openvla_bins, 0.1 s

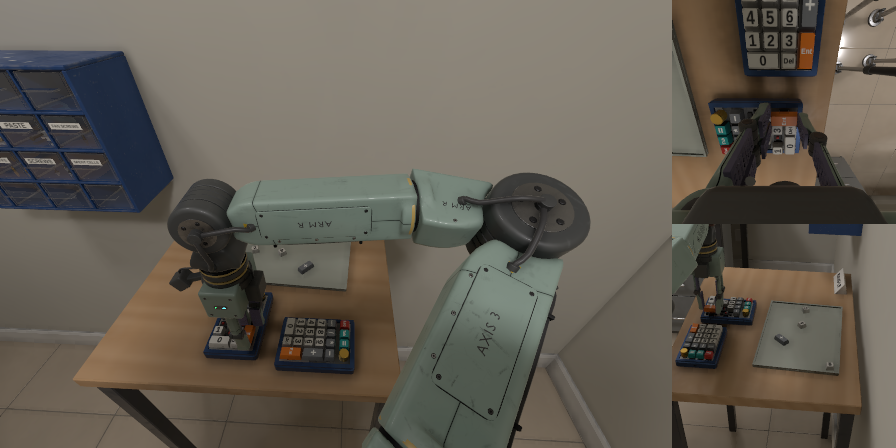R -155 182 499, 0 78 62, -5 62 -78, 34. Base. Camera 510, 0 -78 -62

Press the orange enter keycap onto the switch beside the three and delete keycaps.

128 129 129 129 128 128 62 128 128 128
